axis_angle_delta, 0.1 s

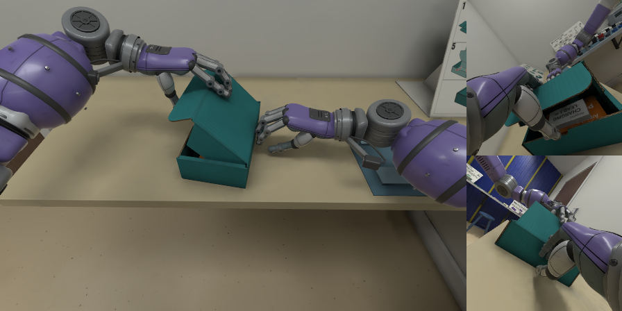R 567 -77 796, 14 64 -75, 16 74 66, 21, tips 15 29 124, 21 64 126, 4 66 125, -12 65 121. L 608 60 878, -1 -50 -87, 2 87 -50, 93, tips 16 6 124, 22 -101 126, 4 -104 125, -13 -104 122. Base. Head 0 47. Camera 208 0 1143, 68 0 -73, 0 -100 0

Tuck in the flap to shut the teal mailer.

right position: 0.0 0.0 0.0; rotation: -0.96 0.15 -0.25 0.1; gripper: 2.2; thumb: 0.1 0.0 0.0; index: 0.0 0.0 0.0; middle: 0.0 0.2 0.0; ring: 0.0 0.1 0.0
left position: 0.1 0.6 0.7; rotation: 1.00 0.00 0.00 2.0; gripper: 9.0; thumb: -0.1 -0.1 0.1; index: -0.1 0.1 0.0; middle: 0.0 0.2 0.0; ring: 0.0 0.2 0.0
base: 0.0 0.0 0.0
